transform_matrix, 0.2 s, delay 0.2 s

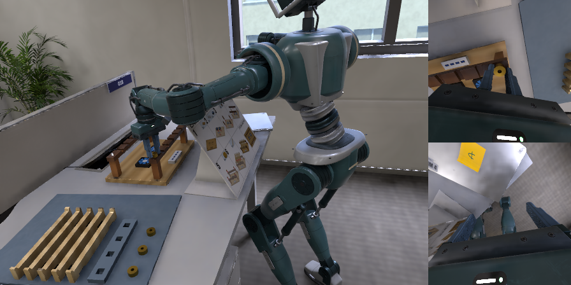R 327 -133 209, 0 0 -100, 0 -100 0, 110. L 302 505 128, 1 0 -100, -16 99 0, 25. Base. Camera -602 930 605, 71 -55 -43, -64 -76 -9
right matrix: 1.000 0.000 0.000 0.327 0.000 -1.000 0.000 -0.133 0.000 0.000 -1.000 0.209; gripper: 0.110
left matrix: -0.987 -0.160 0.007 0.302 -0.160 0.987 -0.003 0.505 -0.006 -0.004 -1.000 0.128; gripper: 0.025
base: 0.000 0.000 0.000

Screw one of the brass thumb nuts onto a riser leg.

left matrix: -0.508 -0.861 0.008 0.302 -0.862 0.508 -0.002 0.505 -0.002 -0.008 -1.000 0.127; gripper: 0.040
